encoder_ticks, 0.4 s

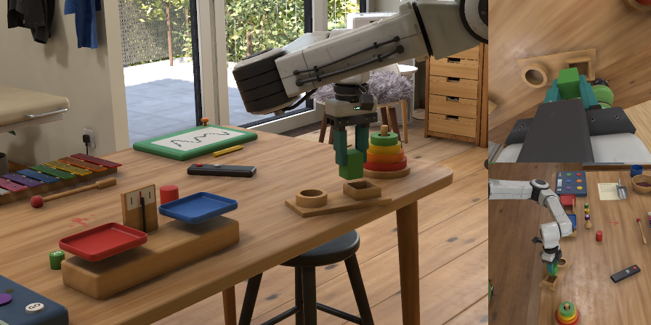R joints -35 71 92 107 -71 -94 -50, 711 -153 95, 0 1 -100, -39 -92 0, 37. Torso joints 312. Camera -252 1137 549, 67 -69 -27, -72 -69 -4
1655,2857,3097,3268,1236,980,1485,37,312

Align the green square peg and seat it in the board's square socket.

1685,2845,3103,3274,1250,983,1477,27,312
